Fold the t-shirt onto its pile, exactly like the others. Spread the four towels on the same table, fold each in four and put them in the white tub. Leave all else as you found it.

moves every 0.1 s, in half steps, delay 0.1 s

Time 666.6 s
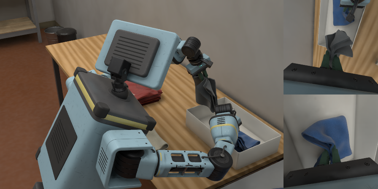C531 R610764579537589526573455551010e568725492 L577708619539590517417543464010e500691651

R506508503498504500500
R506510501498504500500
R506508503500504502500
R508508503500506502500
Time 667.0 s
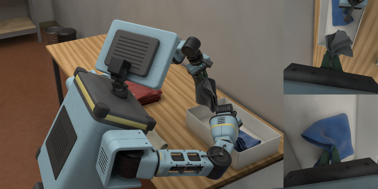C531 R611766580537590524575456550010e567725494 L577708619539590517417543464010e500691651

R508508503
R508510501500504502500
R508510501500504502500
R506508501500504500500
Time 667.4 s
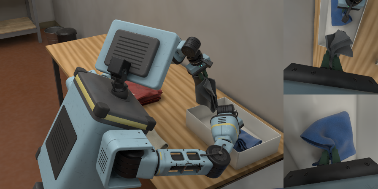C531 R613768581536590522577457548010e567726496 L577708619539590517417543464010e500691651

hold
hold
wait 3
R500500500498502502535
R498496498497502504500
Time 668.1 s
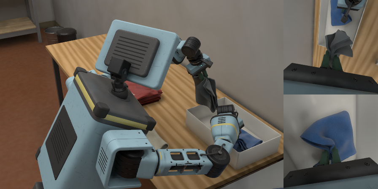C531 R613768581537590522577457547010e566726496 L577708619539590517417543464010e500691651

R494488497499504504500
R493484495499504504500
R491482494497502504500
R489482494497502504500
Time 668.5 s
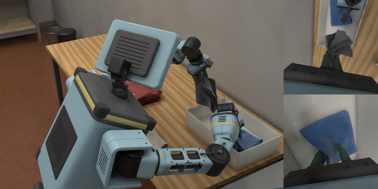C531 R612766580535592520579460545045e566725497 L577708619539590517417543464010e500691651

R489482494497502504500
R491482494497502506500
R492480497497502506500
R492480499497502506500
